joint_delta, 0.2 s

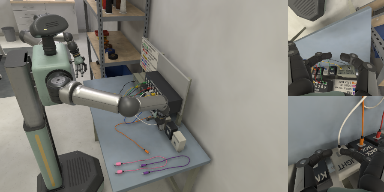R joints 93 44 -117 78 -45 20 46, 643 -246 63, 15 38 -91, 6 92 39, 16, tips 0 -18 129, 23 102 129, 0 16 131, -23 103 129. L joints 89 126 -92 137 -68 10 -18, 267 441 154, 28 -27 -92, 52 85 -9, 18, tips 0 19 129, 23 -101 131, 0 -17 130, -23 -96 135. Torso joints 740. Base. Camera 99 -1102 1020, 36 73 -59, 92 -39 8

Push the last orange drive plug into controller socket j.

R514556512573481427564499t500499500i500500500m500500500r500499501 L500499500500500500501500t500499499i500497497m500500500r500495496 B500500500
